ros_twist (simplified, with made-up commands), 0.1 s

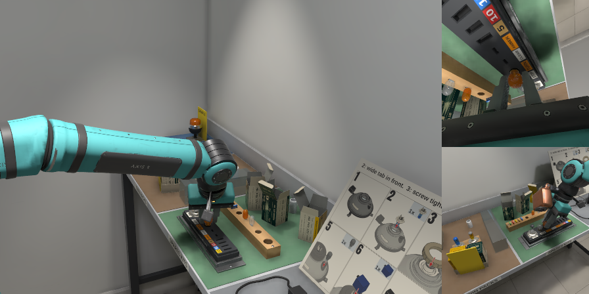R 508 253 58, 4 43 -90, -99 10 0, 24. Camera 287 -698 636, 24 90 -36, 97 -25 2

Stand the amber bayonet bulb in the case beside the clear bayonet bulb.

twist: {linear: {x: -0.001, y: 0.005, z: -0.005}, angular: {x: 0.02, y: -0.03, z: 0.00}}
gripper: {position: 0.039}
